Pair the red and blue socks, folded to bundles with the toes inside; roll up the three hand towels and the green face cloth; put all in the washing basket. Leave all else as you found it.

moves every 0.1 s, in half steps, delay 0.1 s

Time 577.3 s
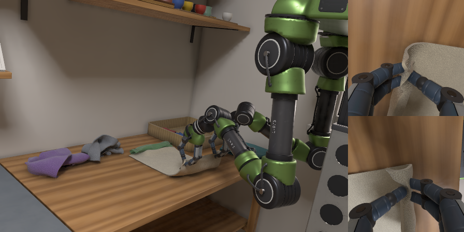C513 R562613574490599510569515429001t500493642i512511645m488511645e660592552 L528613541489599510421486559001t500509643i512492645m488490645e586591453

R538552467494500494500 L537548469
R535548470 L534544469496502495500
R525532480497500498500 L523532479
R512516489 L512516489
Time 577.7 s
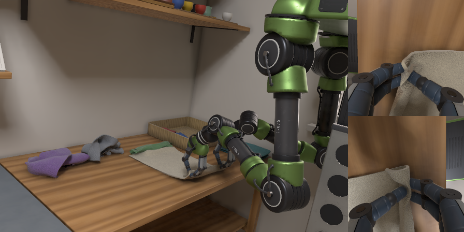C513 R568621569493600507569510428001t500493642i512511645m488511645e667591553 L533621536492599507421490561001t500509643i512492645m488490645e589588446

hold
hold
hold
hold
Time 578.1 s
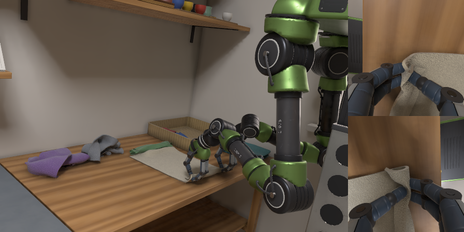C513 R570624567494600506569508428001t500493642i512511645m488511645e669591553 L535624534494600506421492561001t500509643i512492645m488490645e590588444

R505500496498500499500 L508500495498502499500
R509500494 L510502492
R511502490498500496500 L515502488498502496500
R511502490498500496500 L515502488498500496500
L511502490498500496500
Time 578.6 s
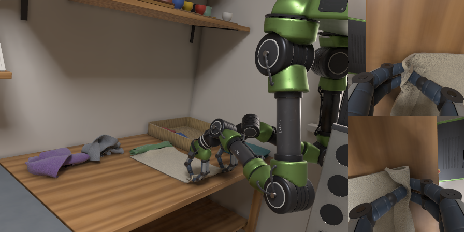C513 R571625566494600505569507428001t500493642i512511645m488511645e670591553 L536624533494600505422492562001t500509643i512492645m488490645e590587443

R505500496498500499500 Li500512495
hold
hold
hold
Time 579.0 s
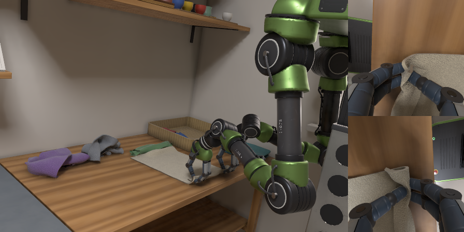C513 R572625565496600504569505428001t500493642i512511645m488511645e670591553 L538625532496600504422495562001t500509643i512491645m488490645e590587442

Rt500511495i500489495m500489495 Lt500487494i500510495m500511495
Rt500502499i500496498m500496498 Lt500496498i500503498m500504498
Rt500491503i500505501m500505501 Lt500507502i500493501m500495501
R500498500t500488503i500507501m500507501 Lt500510503i500492502m500493502
R500496500t500484503i500511501m500511501 L501496498t500515503i500487502m500488501
R500492500t500491502i500506501m500506501 L501492498t500508502i500493501m500494501
R502484501t500493501i500506500m500506501 L500484500t500507500i500493500m500493500
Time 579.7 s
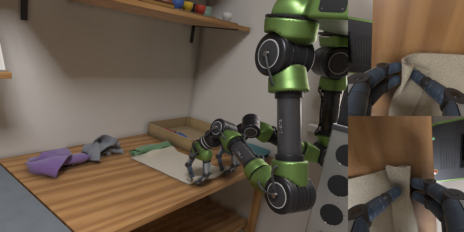C513 R572625565496600504569505428018t500482645i512517646m488517646e670591553 L538625532496600504422495562017t500518645i512483647m488483647e590587442

R499476502t500496500i500504500m500504500 L500476500t500503500m500497500
R499468502i500504500m500504500 L500468500t500504500i500496500m500496500
R499464502t500497500i500504500m500504500 L500464500t500503500i500497500m500496500
R499464502 L499462502t500503500i500497500
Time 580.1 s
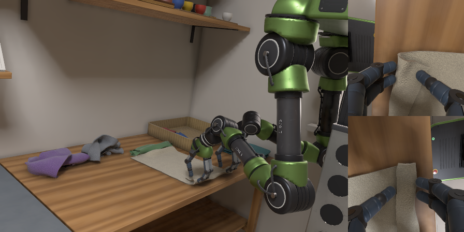C513 R572622565496600504569505428030t500475645i512523647m488523647e669591553 L538622532496600504422495562029t500524646i512477647m488478647e590588443

R499464502t500498500 L501464503
R500476500 L501476503
R500486500
L501496498
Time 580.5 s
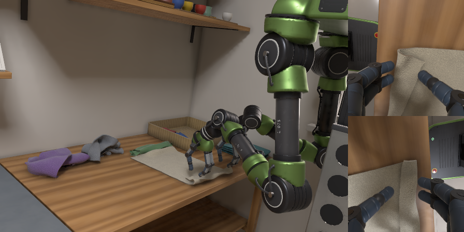C513 R571615566496600504569506428036t500473645i512526647m488526647e666591553 L538615532496600504422495562036t500527646i512474647m488474647e589588445

hold
L501498498
hold
R486496510t500498500i500503500m500503500 L486494510t500503500i500497500m500497500
R461488532498498499500 L463488529
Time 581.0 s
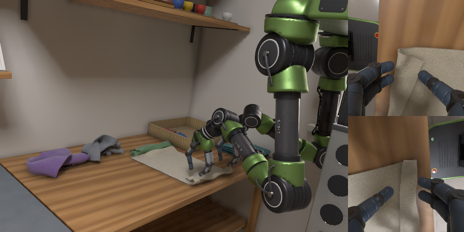C513 R571615566496600504569505428037t500472645i512526647m488526647e666591553 L537615532496600504422495562036t500527646i512474647m488474647e589588446

R436480552498496499500t500496500i500504500m500505500 L439480547497500501500t500504500i500496500m500495500
R424476563498496499500i500503500 L427478555i500497500
R420476566500496500500t500495500i500504500m500504500 L422476559498498499500t500504500i500495500m500495500
R420474566500496500500m500503500 L421474557
